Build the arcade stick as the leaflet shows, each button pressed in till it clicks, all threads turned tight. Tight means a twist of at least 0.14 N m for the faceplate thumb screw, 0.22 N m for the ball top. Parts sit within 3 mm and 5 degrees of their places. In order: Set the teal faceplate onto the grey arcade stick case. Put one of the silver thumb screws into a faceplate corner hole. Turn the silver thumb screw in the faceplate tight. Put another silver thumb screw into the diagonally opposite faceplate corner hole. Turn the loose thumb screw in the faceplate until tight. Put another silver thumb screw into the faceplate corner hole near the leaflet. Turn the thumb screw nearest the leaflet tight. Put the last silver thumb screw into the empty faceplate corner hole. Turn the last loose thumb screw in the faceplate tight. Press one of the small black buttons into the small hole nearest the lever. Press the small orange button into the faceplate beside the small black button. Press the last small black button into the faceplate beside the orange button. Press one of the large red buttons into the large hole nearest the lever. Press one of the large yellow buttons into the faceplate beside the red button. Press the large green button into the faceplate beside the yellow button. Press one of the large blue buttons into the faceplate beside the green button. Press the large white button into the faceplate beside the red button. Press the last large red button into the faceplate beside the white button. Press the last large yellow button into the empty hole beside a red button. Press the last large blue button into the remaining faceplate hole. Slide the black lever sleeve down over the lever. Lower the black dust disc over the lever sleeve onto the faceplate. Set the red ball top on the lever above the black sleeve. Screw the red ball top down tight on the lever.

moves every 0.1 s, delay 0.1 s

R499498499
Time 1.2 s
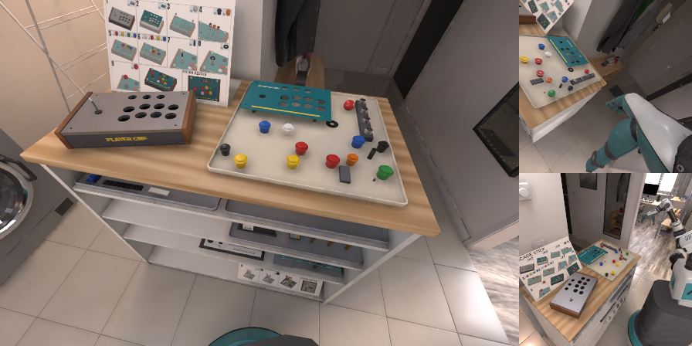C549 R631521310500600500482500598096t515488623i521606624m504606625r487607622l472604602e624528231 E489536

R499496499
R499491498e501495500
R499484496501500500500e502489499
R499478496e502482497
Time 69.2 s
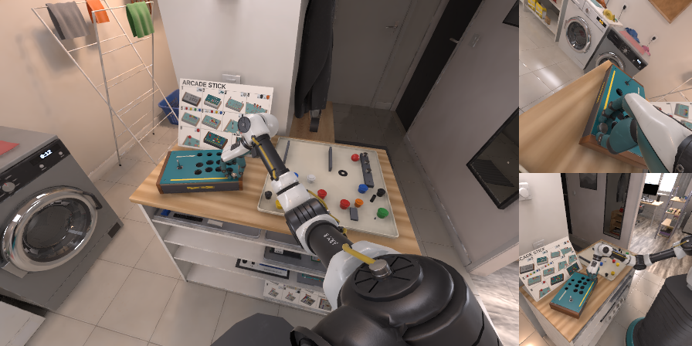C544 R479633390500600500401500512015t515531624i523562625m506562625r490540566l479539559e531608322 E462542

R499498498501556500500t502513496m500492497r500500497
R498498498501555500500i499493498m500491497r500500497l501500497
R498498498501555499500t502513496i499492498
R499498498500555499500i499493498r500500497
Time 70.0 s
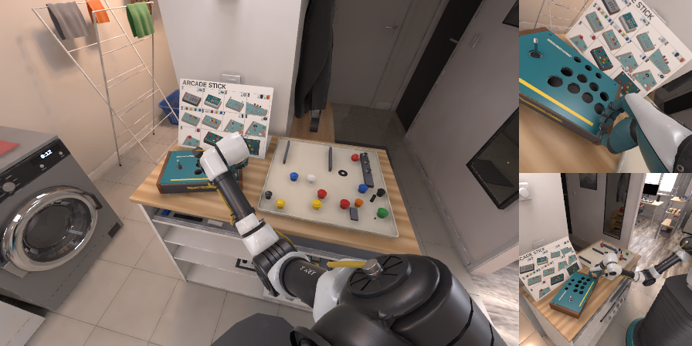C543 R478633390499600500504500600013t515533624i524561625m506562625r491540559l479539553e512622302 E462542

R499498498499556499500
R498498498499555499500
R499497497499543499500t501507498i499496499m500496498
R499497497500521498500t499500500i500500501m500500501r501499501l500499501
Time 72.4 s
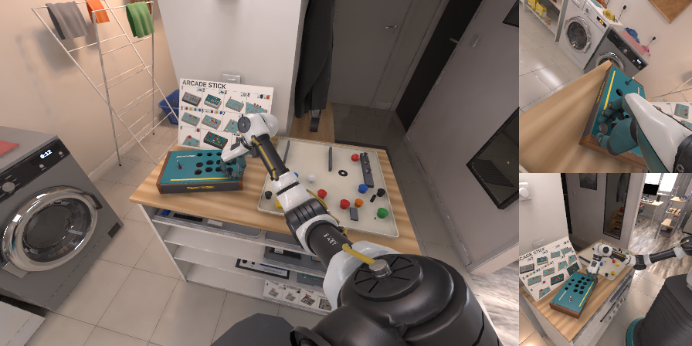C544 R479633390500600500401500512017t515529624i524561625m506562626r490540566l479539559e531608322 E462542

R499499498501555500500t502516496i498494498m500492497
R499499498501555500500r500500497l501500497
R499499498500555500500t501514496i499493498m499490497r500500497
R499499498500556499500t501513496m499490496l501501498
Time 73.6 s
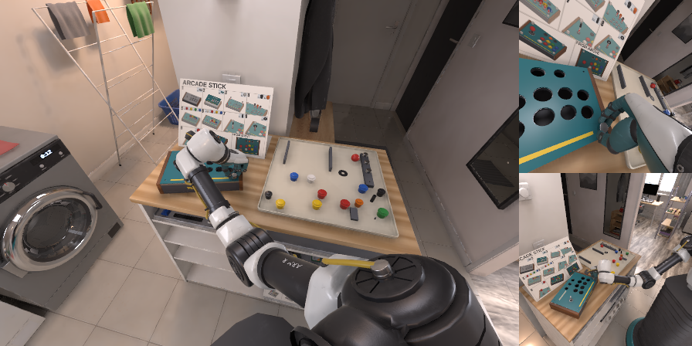C543 R478633390499600501571501571012t515534623i524560625m506562625r490541557l479541552e498614304 E462542

R500498497499508499500
Rr500501499
hold
Rt500510497i499494498m500493497
R499499497499498500500t500503499i500498499m500498499
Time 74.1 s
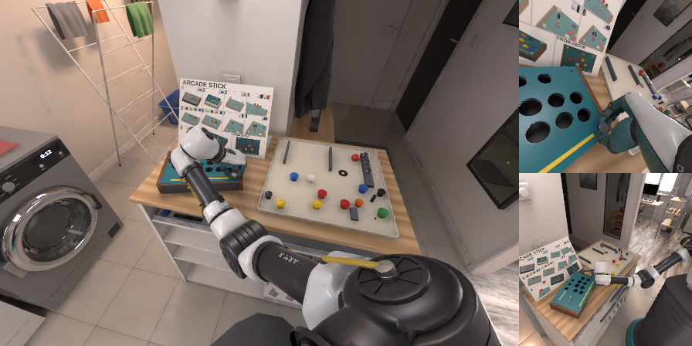C544 R478633390500600501579500561012t515534623i524560625m506562625r490542556l478542551e494610307 E462542

R499499497499493500500t500499500i500501500m500501500r500499501
R499500497499476500500t500497500i500503500m500503500
R500500497499458500500t500495500i500504500m500504500
R500499498500448500500
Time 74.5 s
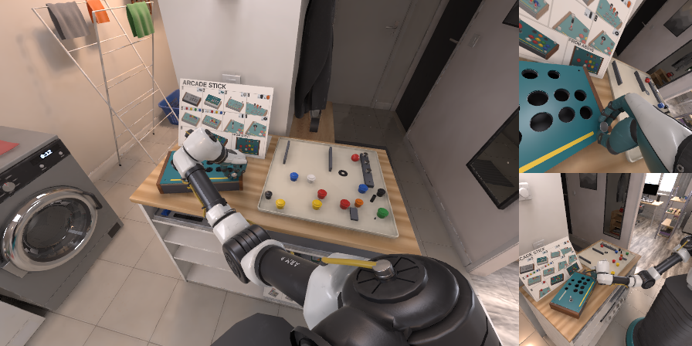C543 R478633390500600500566500575017t515532623i525563625m506565626r490541557l478542551e496612305 E462542

R500498498500446500500t500498500i499502500m500502500
R500498499500446500500t500499500i499502500r500500501l500499501
R501499499500445500500t500498501i499502500r500500503
R501498499500445501500r500499503l500498505
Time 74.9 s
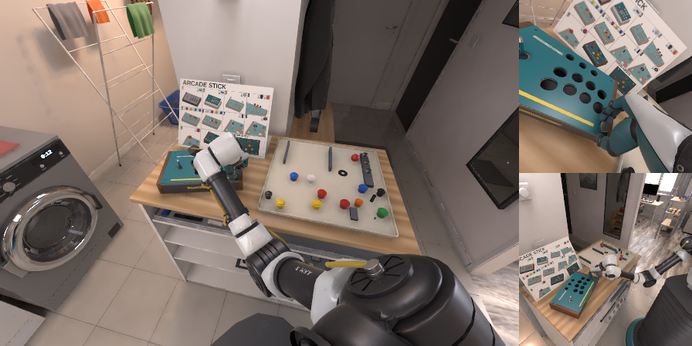C543 R478633390501600499499501600023t515529623i524566625m506567626r490541557l478541551e508621302 E462542

R501498498500445501500t500503501i500495500m500494500r500499508l501498508
R500498498500445501500i500495500
R501498498500448501500t500505500i500495500m500494500
R500497499499466501500m500499500
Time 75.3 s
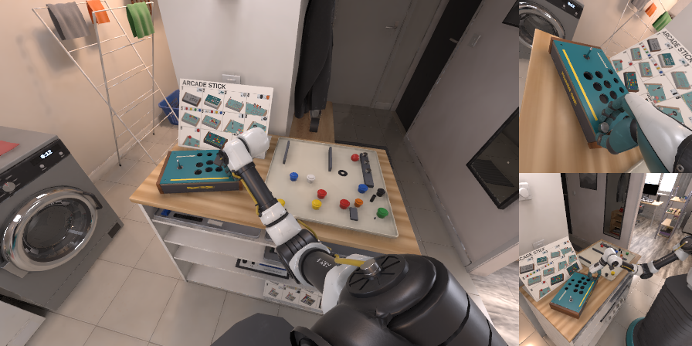C543 R478633390501600501432500573018t515530625i524563625m506564626r490540565l479539559e526621308 E462542

R500498498499485501500t500507498i500497499m500496498l500501500
Rt501517494i499492497m500491495r500500497l500501498
R500498498t502524490i498489496m500487494l501500497
Rt503524490i498489496m500486494l501500497
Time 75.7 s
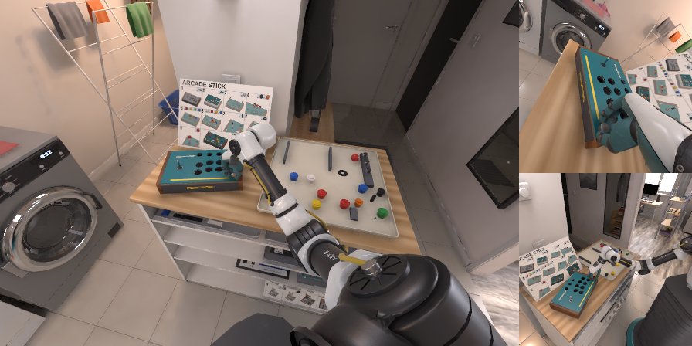C544 R478633390500600500417500556012t515534624i524560624m506563625r490540564l478540558e532617313 E462542

R499497499500504500500t503526489i498489496m499485493r500500497l501501497
R499497499500521500500t502519493i499492497m499488495l501500498
R499498498500541500500t501517494i499493498r500500497l500500498
R499498498500553500500t502520492i498492497r500500497l500500498
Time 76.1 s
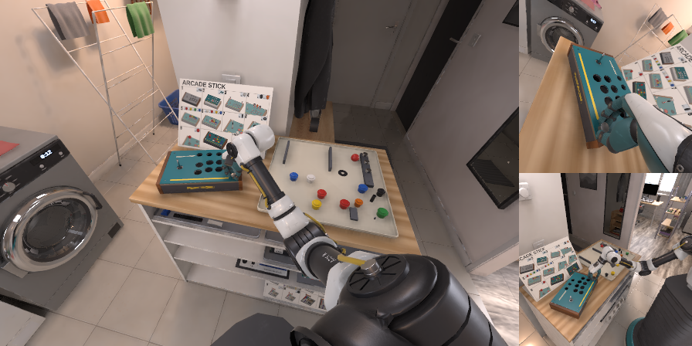C544 R478633390500600500428500570011t516534624i524559624m506562625r490540561l479540555e530618311 E462542

R499498499500556500500t503523490i498491496m500486493l500500498
R499497499500556499500t504526489i498489496m500484493r500501497l500501498
R499497499500556499500l500501498
R500497499500556499500
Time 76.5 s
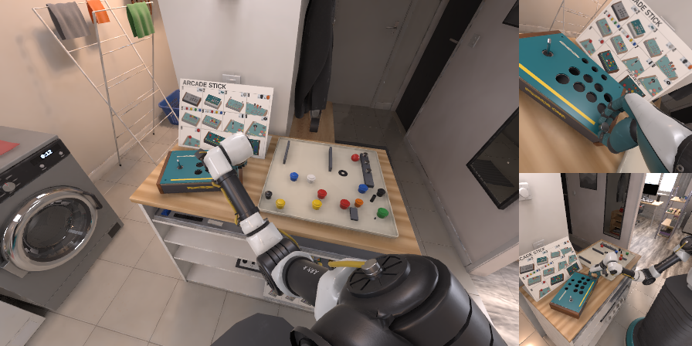C543 R478634390499600499494501600011t512535623i524558624m507564626r490541558l479540553e515622303 E462542

R500498499500557499500t508528488i497490496m498480491r500501499l500501499
R501498498500557498500
R502498498500553498500t511528488m497478491r499501499l500501499
R502497497500535499500
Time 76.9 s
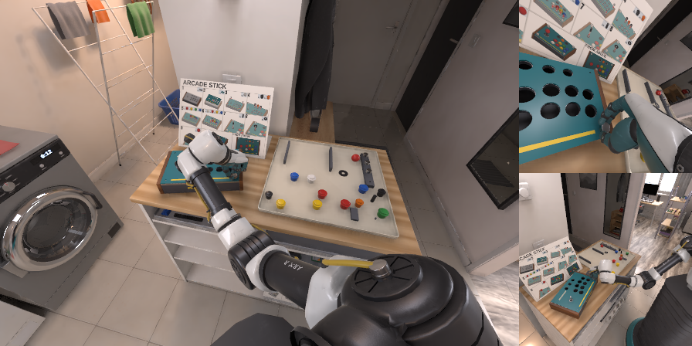C544 R478633391499600500564500577010t509536623i523556624m508565626r490542557l478541551e499615303 E462542

R503497496499517499500t514528488i498492497m498478490r499501499
hold
hold
hold
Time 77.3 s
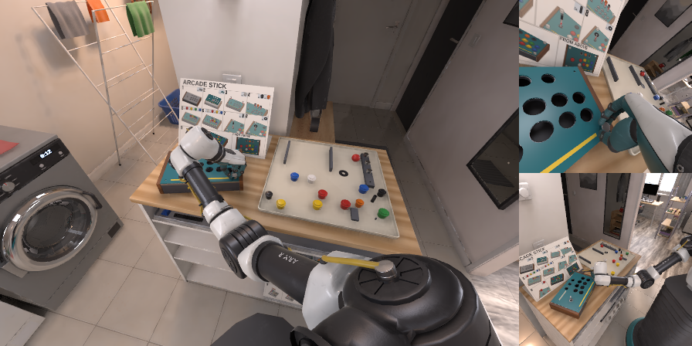C544 R478633390500600500579500561007t516537623i523555624m505565626r490542556l478542551e495610306 E462542

Rt501522490i498491497m499476489r500501500
Rt495518491i499489496m500482492
R499498495500500500500
Rt494514493i498488495m496488494
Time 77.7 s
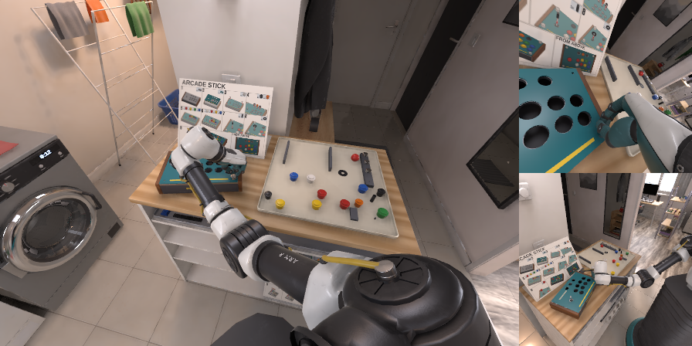C544 R478633390500600500580500561000t526548620i523556624m509557624r490543556l478542551e494610307 E462542

Rt495507497i498492497m497492496r500499502l500499501
Rt492493502i499500499m499500499r501496504l501499503
Rt491482505i500507501m499507501r500498508l501497506
Rt491480505i500507501m500508501r500499505l501498505
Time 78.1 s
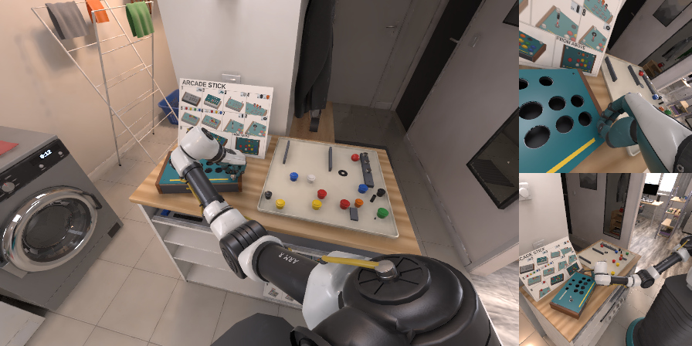C544 R478633390500600501580499561000t524548620i523558625m506558625r490540559l478541553e494610306 E462542

Rt489478505m500508501r500500503l500499503
Rt488477505m500503500r500500502l500500502
Rt489485502r500500502
Rt498494500i500504500m500502500r500500502l500500502
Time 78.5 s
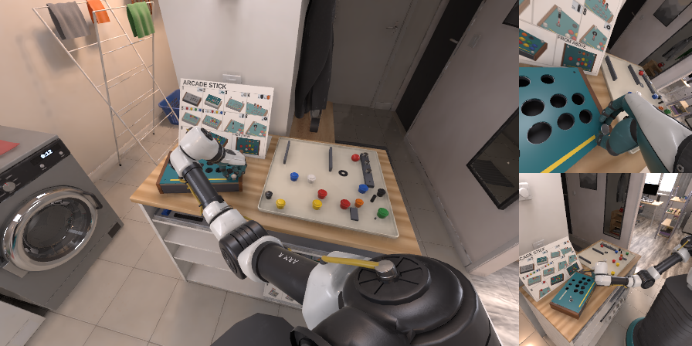C543 R478633390500600500580500561024t514526625i523564626m506566626r490540564l478539557e494610307 E462542

R500499500500498500500t502501500r500500502
R500498500500494500500m500502500l500500502
R500498499500478500500t502504500l501500501
R500498498500461500500
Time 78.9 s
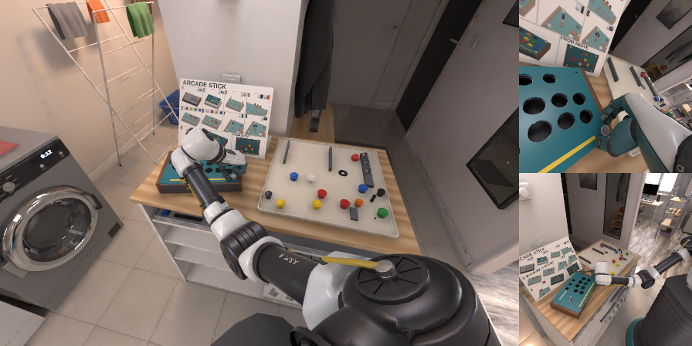C543 R478633390500600500576500565028t514524625i523568626m506568626r490540566l478539559e495610307 E462542

R501498497500449500500
R501498497500446500500
R501498498500445500500
R500498499500445500500
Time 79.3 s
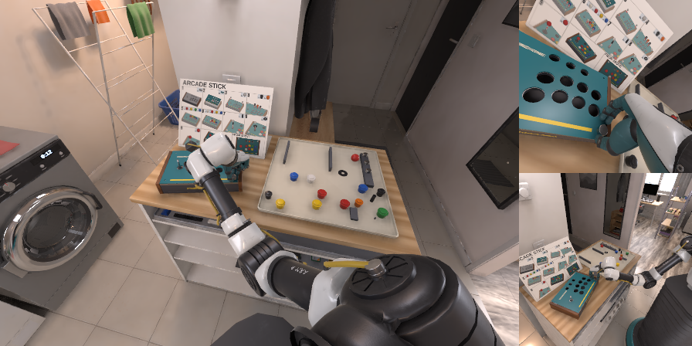C543 R478633390500600500519500598027t514526625i523568626m506568625r490540566l479539559e504619302 E462542

R500498499500446501500
R501498498500446501500t500502500i500494500m500495500
R501498498500445501500
R501498498500447501500i500494500m500495500
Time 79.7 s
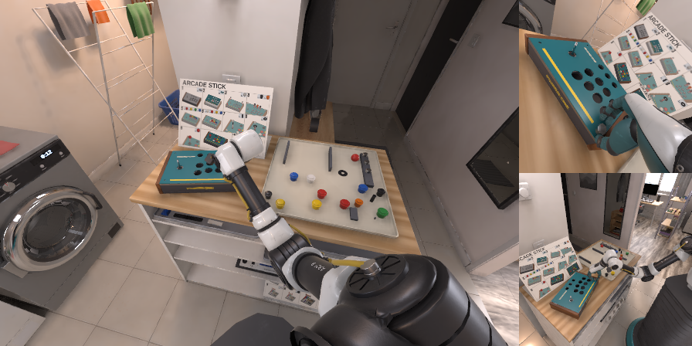C543 R478633390501600500448500585024t515527625i523566626m506566626r490540566l479539559e521622306 E462542

R500498499500464501500t500502499i500498499m500499499
R500497499499484501500t501513497i499494498m500495498r500500499l500500499
R499498498499496501500t502524492i499489496m499490496r500500497l500500497
Rt504531488i498485495m499486494
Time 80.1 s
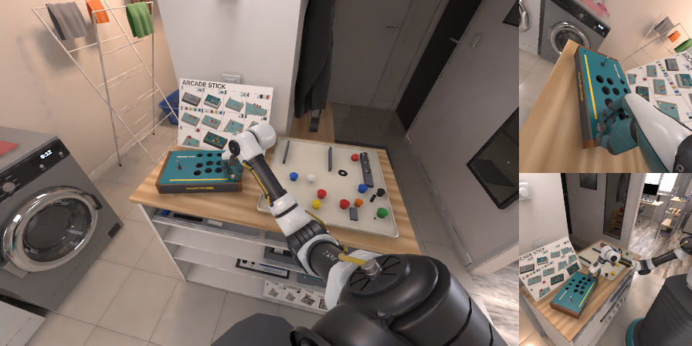C544 R478633390500600500418500557015t515531624i523561625m506561624r490540566l479539559e531617312 E462542

Ri498485494m499490495r500500497
R499497499500503500500i497483494m500492496r500500497l501501498
R498498499500519500500t504528488l501501498
R498498499500539500500i497482493m500494497r500500497l501501498
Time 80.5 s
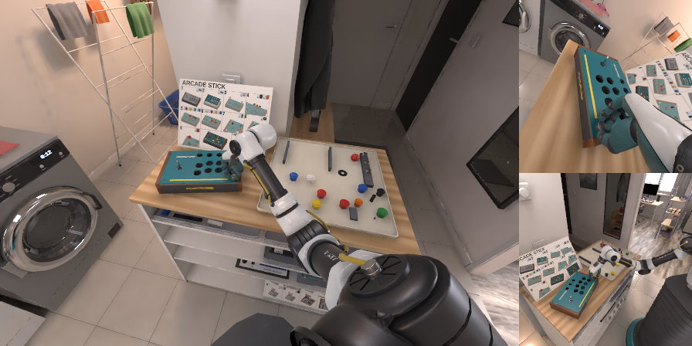C543 R478633390500600500419500559010t515533624i524561625m506555622r490540562l479540556e532617313 E462542

R498498499500552500500r500500497l500500498
R497498499500556500500
R497498500500557500500t510528488i496485494m500493497r500501497l500500498
R497497500500557499500t514528489m500492497l500501498
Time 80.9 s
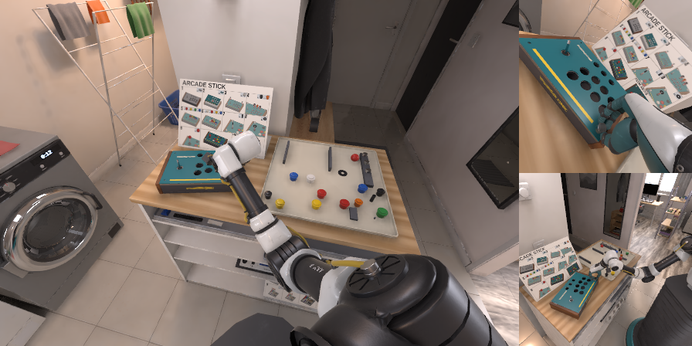C543 R478634390499600500473500596007t507534623i525558624m506556623r490540559l479540553e520622305 E462542

R497497500500557499500
R496497500500557499500t517526489r499501499l500501499
R494497500501556500500t512526489i498485495m499492497l500501499
R493496501501554500500t512524491i498486496r499501499
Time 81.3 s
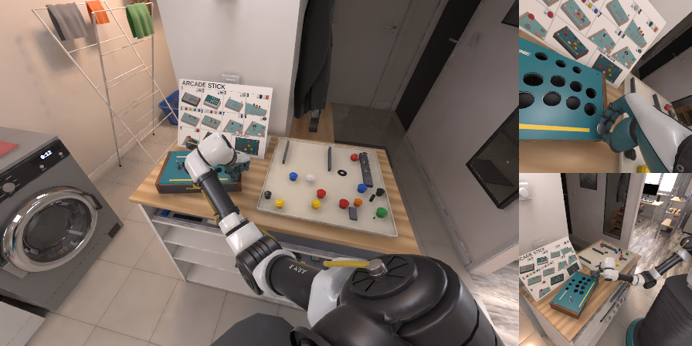C543 R479634390500600499547501588000t506540621i523557624m506552621r490541557l478541552e502618303 E462542

R493496501501538500500t512520493i498488496m499494498r500502499
Rt514517494
Rt515511497i498491497m500494498
Rt515506500i499494498m500495499
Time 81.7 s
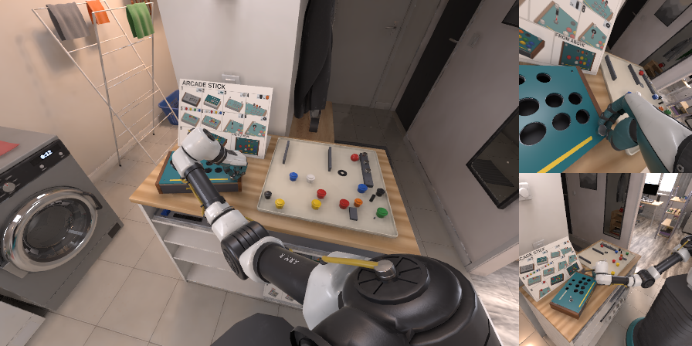C543 R479634390500600500579500561000t501545619i523554625m505554623r490543556l478542551e494610307 E462542

R494497501t515503501i499495498m500497499
Rt513502501i499496498m500498499
Rt512497502i499501499m500502500r500498504l501499503
Rt511489504i500507501m501508501r500496505l501497505
Rt511486504i501509501m500510501r500498509l501498507
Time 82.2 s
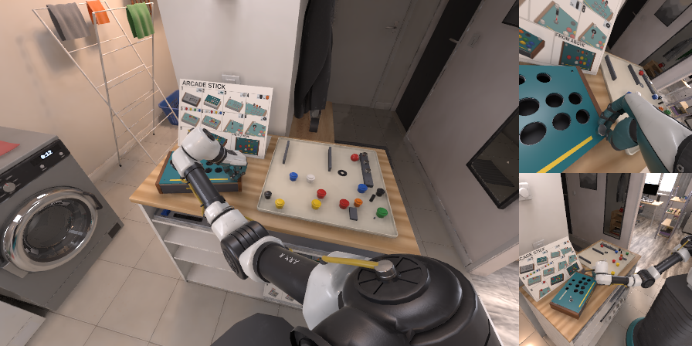C543 R479634390500600500579500561000t501544620i524556625m506556624r490542558l479541552e494610307 E462542

Rt512484505i500509501r500499506
Rt516485504i500505500r500500504l500500503
Rt516493501r500500502l500500502
Rt506499500
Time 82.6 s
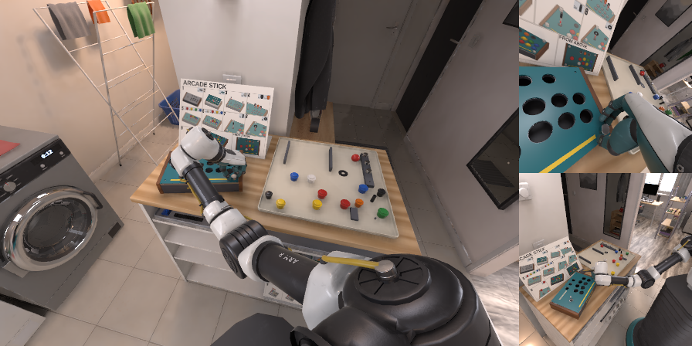C543 R478633390500600500579501561023t514527625i524565626m506565625r490540565l479539558e495610307 E462542

Rt500499500i500502500m500503500
R501497498500498500500t496501500
R500498498500487500500i500502500
R499499498500469500500
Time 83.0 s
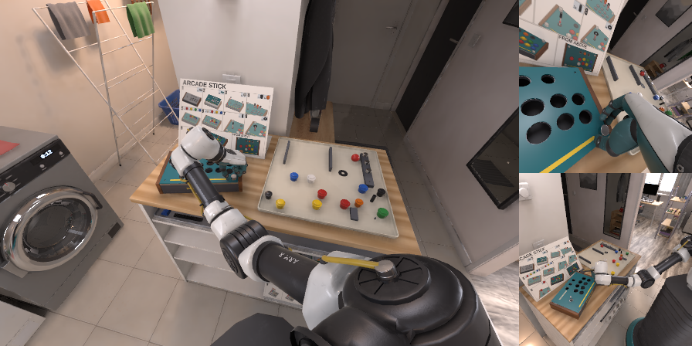C543 R478633390499600500578501563027t516525625i524567625m506567625r490540566l479539559e494610307 E462542

R500499497500454500500
R501498498501447500500
R501498498501446500500
R501498498501446500500
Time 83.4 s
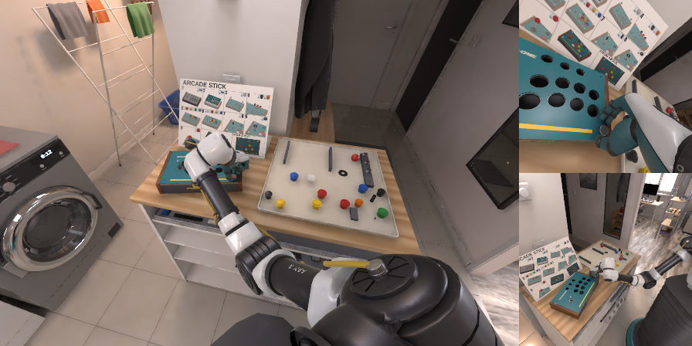C543 R478633390500600500527500596027t515526625i524568625m506568625r490540566l479539559e503618302 E462542

R500498498500446500500
R500498499500445501500
R500498499500445501500t500506500i500495500m500495500
R501498499500445501500
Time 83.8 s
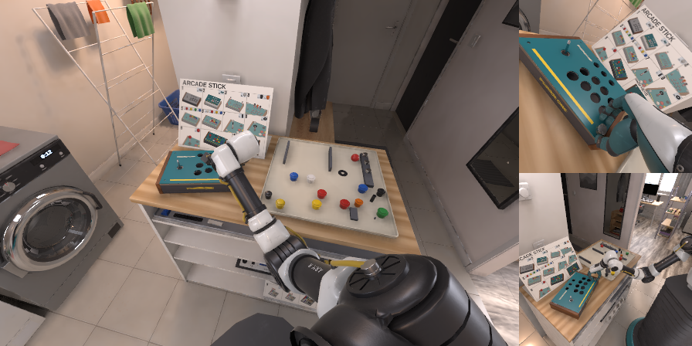C543 R478634390500600500456500590027t515526625i524568625m506568625r490540566l479539559e519622305 E462542

R501497498500455501500t500506500i500495500
R501497499499474501500t499500500i500495500m500495500
Rt500506498i499498499m500498499
Rt501517494i499492497m500494497r500500498l500500498
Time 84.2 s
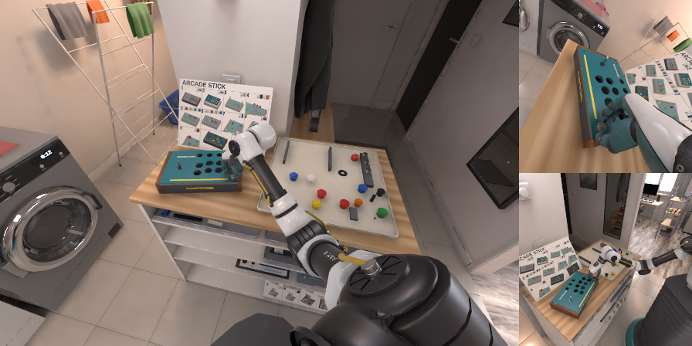C543 R478633390500600500418500557017t515529625i524562626m506562625r490540566l479539559e531618312 E462542

R500498499500500500500t503528489i498488495m500490495r500500497
R500498499t503530488i498486495m500490495l501500497
R499498499500510500500i497485494r500500497
R498498499500529500500i497484494m499493497r500500497l501501498
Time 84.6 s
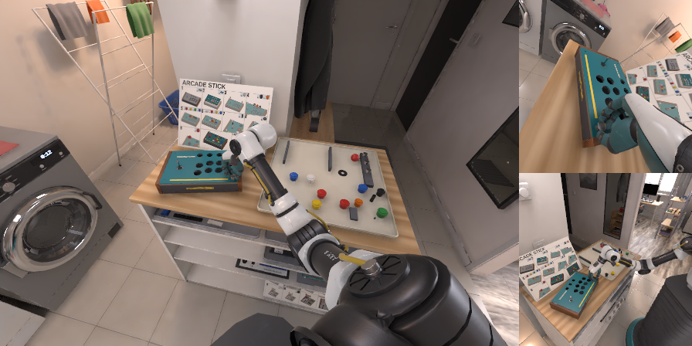C543 R478633390500600500418500557010t515533624i524562625m506556622r490540563l479539557e532617313 E462542

R497498499500547500500t504528488l500500498
R497498499501555500500r500500497l500500498
R497498500501556500500t509528488m500493497l500500498
R497498500500556500500t512528488r500501497l500501498
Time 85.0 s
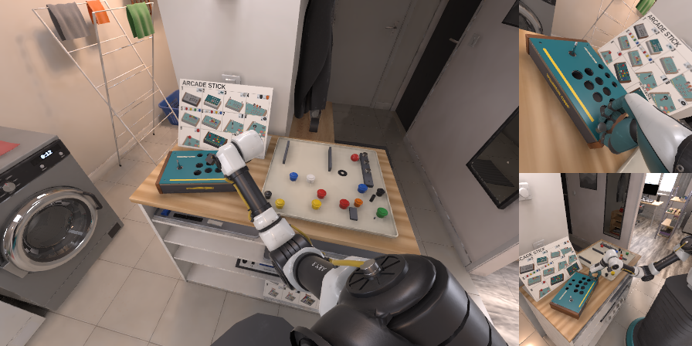C543 R478634390500600500464500593008t508535623i524559624m505556622r490540560l479540554e522622306 E462542

R497497501500557500500
R496497501500557499500t516527489r500501498l500501498
R495497501501557499500
R494496501501556499500t512526489i498487495m500495498r500501498
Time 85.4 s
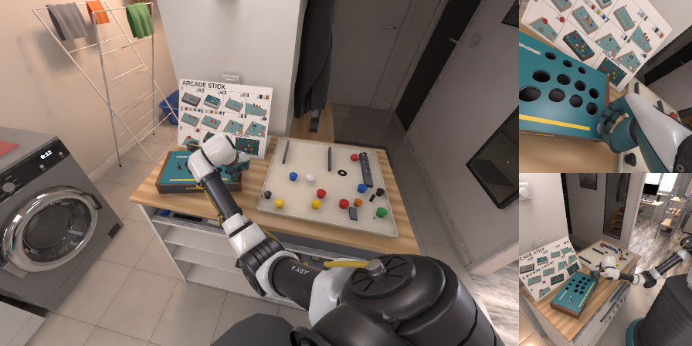C543 R479634390500600499538501593001t505539621i523557624m505552621r490541557l478541552e504619302 E462542

R494496501501547499500i498487496m500494498l500501499
R493496502501527500500t513520492r499501499
Rt514517494r499502499
Rt515514496i497491497m500492497
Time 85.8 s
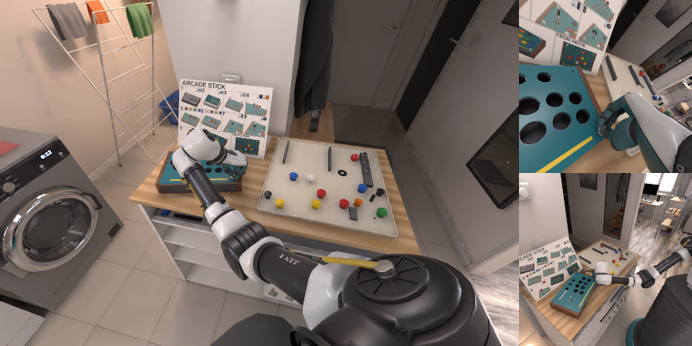C543 R479634390500600500579500561000t502546619i524554624m506555623r490542556l478542551e494611307 E462542

Rt515510498i498493498m500493498
R494497501t512509498i498493498m500494498
Rt510504500i499497499m499497499r500499502l501499501
Rt508493502i500504499m500503500r500499504l501498505
Rt507485504i501509500m500508501r500498508
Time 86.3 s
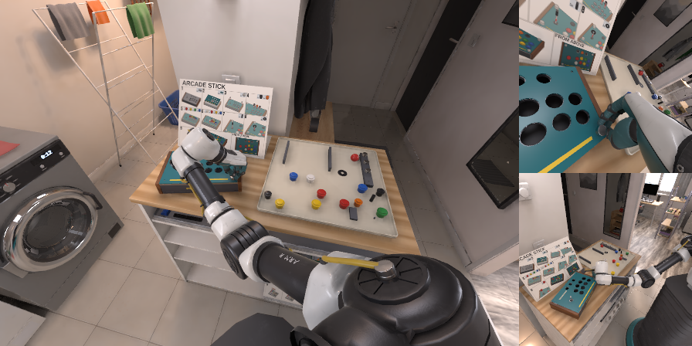C543 R479633390500600500579500561000t501547619i523555625m506556624r490543557l478541551e494610307 E462542

Rt515481505i500510500m500508501r500499505l501498507
Rt512480506i500508501l500499504
Rt520481506i500503501r500500502
Rt516486503m500501500r500500502l500500502
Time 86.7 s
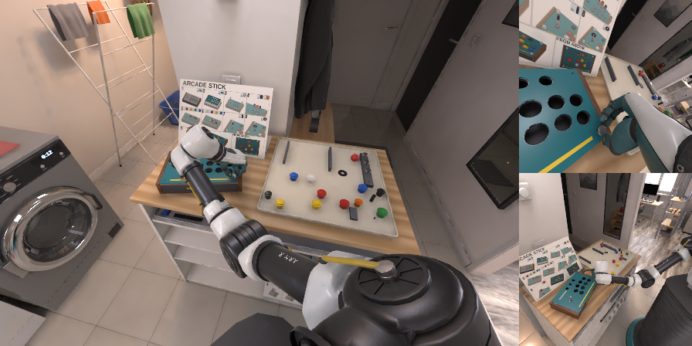C543 R478632391500600500579500561019t508531623i524565625m506564625r490541563l479539558e494610308 E462542

Rt509493501i500502500m500504500
R501498498500499500500t499501499r500500502
R501497497500495500500t495504499
R501497497500478500500r500499501
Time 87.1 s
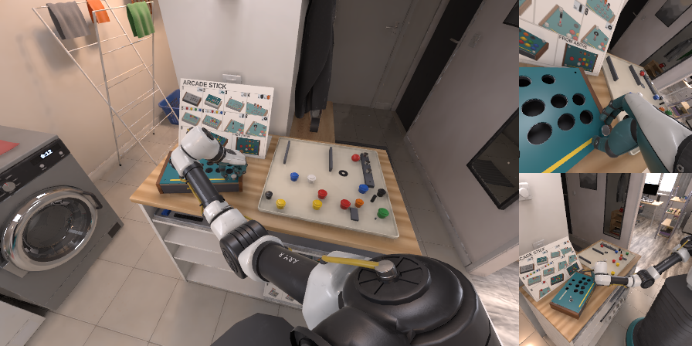C544 R478633390500600500578500562030t519522625i524567625m506568625r490541565l479539560e494610307 E462542

R501498498500460500500
R501498498500448500500t499501500
R501498498501445500500
R501498498501445500500
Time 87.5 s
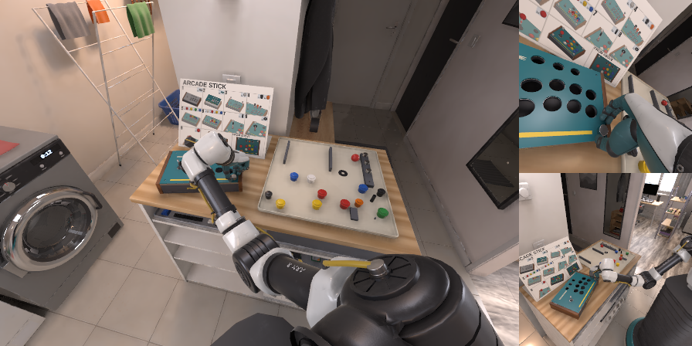C543 R478633390500600499536501593027t515526624i524567625m506568625r490540566l479539560e501617303 E462542

R501498499500445500500t500504500i500496500m500495500
R500498499500444501500
R500498499500446501500t500501500i500496500m500495500
R500498499500463501500t500499500i500496500m500496500
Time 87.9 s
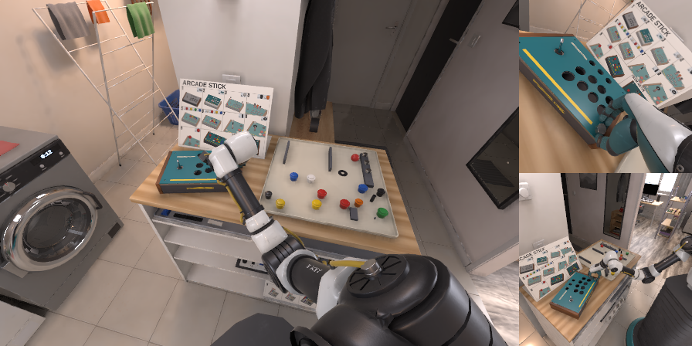C543 R478633390500600500462500593022t515527624i524564625m506564625r490540566l479539560e517622304 E462542

R500497499500486501500t500506499i500498500m500498499l500500499
R498498498500516501500t501517496i499494498m500494497r500500497l501500497
R497498498500539500500t502522493i499492497m500492496
R495498498500553500500t503526491i498489496m499490496r500500497
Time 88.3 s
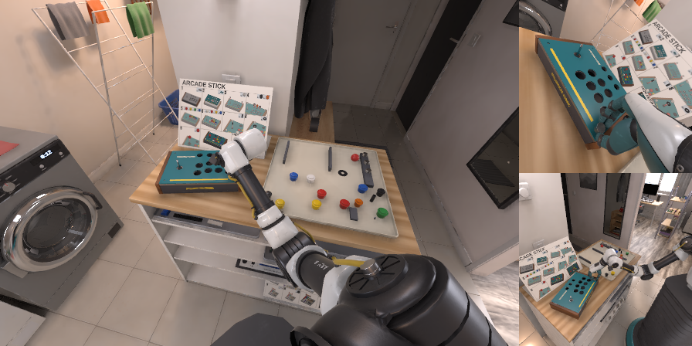C543 R478633390500600500455500589014t513530624i523561625m506559623r490540564l479539558e523621307 E462542

R494498500500557500500t507530488i498487495m499491496r500500497l501500497
R494498502500558500500
R495497503500558500500t514529488i498487496m500489496r500500497
R495497503501558500500t517529488i498489496m500489495r500501497l500500498
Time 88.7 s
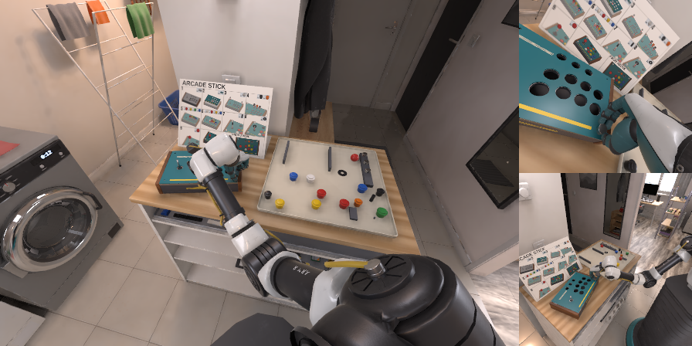C543 R478634390500600499528501596006t504535622i523557623m505556623r490540561l479539555e506620302 E462542

R496497503501555499500t521528488l500500498
R495496502501538499500t516528489i498489496m499488495r500501497l500500498
hold
R495496502501505500500i497488496m500488495r500501498l500501499
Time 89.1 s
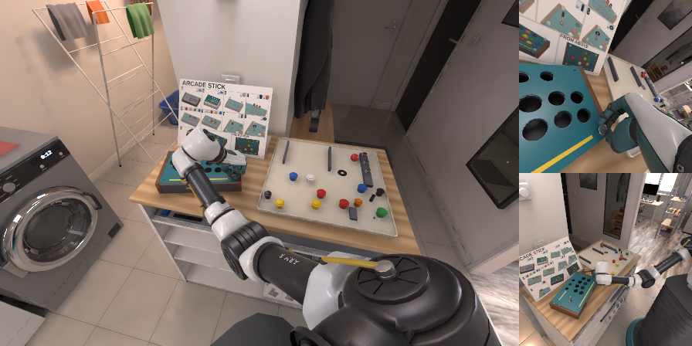C543 R478634391500600500578500562000t501544619i524555624m505555623r490541558l479539553e494610307 E462542

Rt516517493i497487495m500487493l500501499
Rt515516494m500485493
R495499501t512514496i498489496m499487494
Rt509500501i499499498m500496497r500500503l501500502
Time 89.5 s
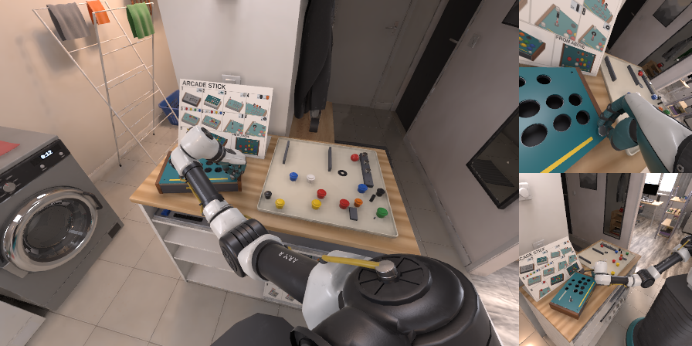C543 R478633391501600500580499561000t502549617i524553624m508556625r490542557l478540552e493609308 E462542

Rt512482506i499510501m499507500r500499504l501499505
Rt511474507i500514501m500512500r500499508l500499504
Rt513471508i501515502m500511501
Rt515468508i500509501m499507501l500500502
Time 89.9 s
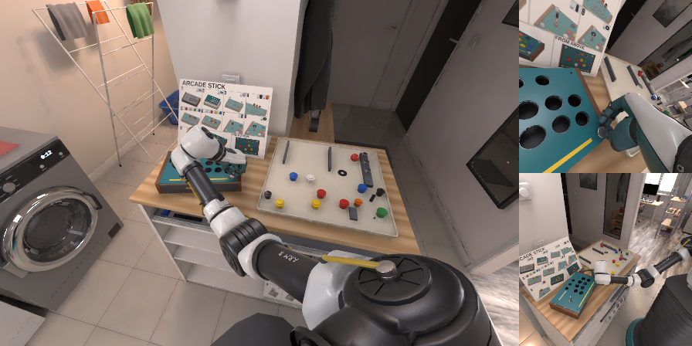C543 R478633391501600500579499561002t503547617i524563625m508564625r490540562l479539556e493609308 E462542

Rt517467507r500500502
Rt520468506
Rt514482501l500500502
Rt500505500
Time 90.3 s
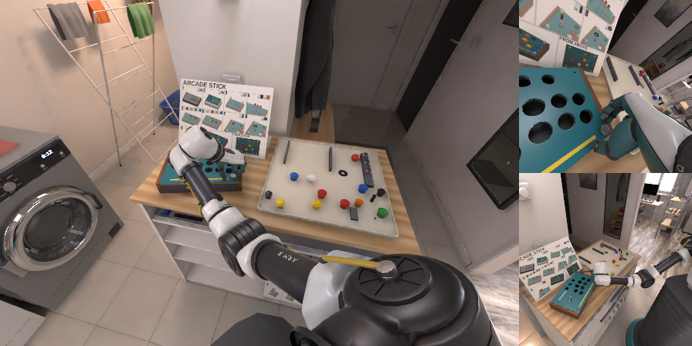C543 R477633391500600500579500561041t520513625i524569626m506568625r490540565l479539558e494609308 E462542

R504492500t494511500i500501500m500502500l500500502
R508479502t493512500
R517473510500501500500
R532478519
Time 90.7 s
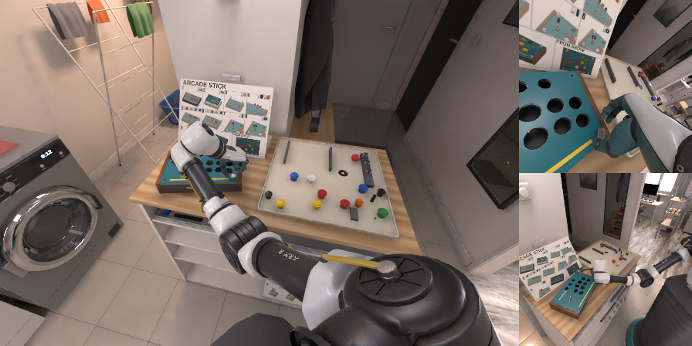C543 R479629392500600500579500561033t516522625i524570626m506570625r490540566l479539560e494608309 E462542

R544488525500502500500
R551492526
R553494523
R553495520500501500500
